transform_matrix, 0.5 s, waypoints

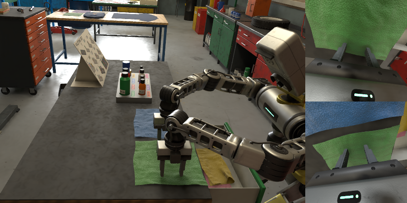R 542 44 850, -1 9 -100, -100 0 1, 46. L 542 221 850, -1 0 -100, -100 0 1, 56. Base. Camera 685 892 1474, -8 -89 -46, -100 6 6
right matrix: 0.001 -1.000 -0.013 0.542 -0.996 -0.003 0.086 0.044 -0.086 0.013 -0.996 0.850; gripper: 0.046
left matrix: -0.001 -1.000 -0.013 0.542 -1.000 0.001 -0.002 0.221 0.002 0.013 -1.000 0.850; gripper: 0.056
base: 0.000 0.000 0.000

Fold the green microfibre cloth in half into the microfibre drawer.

right matrix: 0.002 -1.000 -0.011 0.544 -0.996 -0.003 0.085 0.046 -0.086 0.011 -0.996 0.843
left matrix: -0.001 -1.000 -0.013 0.545 -1.000 0.001 -0.002 0.221 0.002 0.013 -1.000 0.843; gripper: 0.050
